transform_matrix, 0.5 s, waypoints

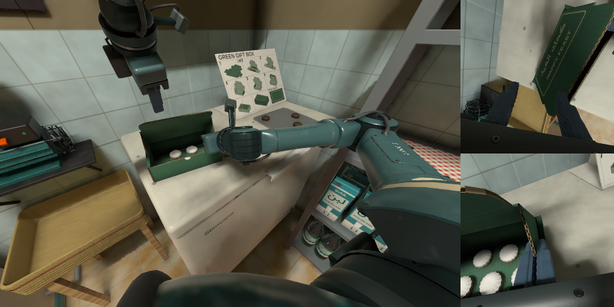R 511 -167 78, 90 2 -44, 2 -100 -1, 2. L 497 -26 232, 53 2 -85, -83 -18 -53, 50. Base. Camera 107 -37 350, 70 -33 -63, -43 -90 0
right matrix: 0.439 0.019 0.898 0.511 0.002 -1.000 0.020 -0.167 0.899 -0.007 -0.439 0.078; gripper: 0.002
left matrix: 0.162 -0.830 0.534 0.497 -0.983 -0.181 0.018 -0.026 0.081 -0.528 -0.845 0.232; gripper: 0.050
base: 0.000 0.000 0.000

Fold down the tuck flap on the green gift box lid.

right matrix: 0.436 0.019 0.900 0.511 -0.001 -1.000 0.022 -0.167 0.900 -0.011 -0.436 0.078; gripper: 0.000
left matrix: 0.047 -0.916 0.398 0.495 -0.999 -0.044 0.015 -0.044 0.004 -0.398 -0.917 0.182
